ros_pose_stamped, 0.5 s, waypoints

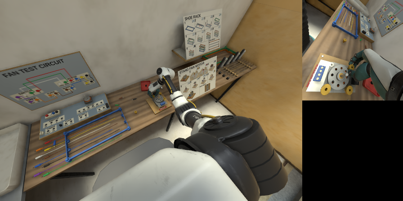R 489 -304 893, -1 -1 -100, 28 96 -1, 11, tips 15 35 123, 24 61 125, 5 60 124, -10 40 63, -21 39 57. Base. Head -29 55. Camera 54 -38 1553, 50 -28 -82, -49 -87 0
pose: {position: {x: 0.4888, y: -0.3039, z: 0.8930}, orientation: {x: -0.139, y: -0.990, z: 0.004, w: 0.004}}
gripper: {position: 0.0110}
thumb: {thumb_x: 0.0147, thumb_y: 0.0347, thumb_z: 0.1230}
index: {index_x: 0.0238, index_y: 0.0614, index_z: 0.1247}
middle: {middle_x: 0.0050, middle_y: 0.0601, middle_z: 0.1242}
ring: {ring_x: -0.0097, ring_y: 0.0399, ring_z: 0.0629}
little: {little_x: -0.0208, little_y: 0.0391, little_z: 0.0566}
base: {forward: 0.0000, left: 0.0000, turn_left: 0.000}
head: {pan: -0.507, tilt: 0.958}

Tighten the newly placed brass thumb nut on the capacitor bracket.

pose: {position: {x: 0.4874, y: -0.3014, z: 0.8929}, orientation: {x: -0.633, y: -0.774, z: 0.000, w: 0.003}}
gripper: {position: 0.0000}
thumb: {thumb_x: 0.0163, thumb_y: 0.0432, thumb_z: 0.1203}
index: {index_x: 0.0223, index_y: 0.0562, index_z: 0.1227}
middle: {middle_x: 0.0062, middle_y: 0.0556, middle_z: 0.1226}
ring: {ring_x: -0.0096, ring_y: 0.0398, ring_z: 0.0582}
little: {little_x: -0.0210, little_y: 0.0401, little_z: 0.0526}
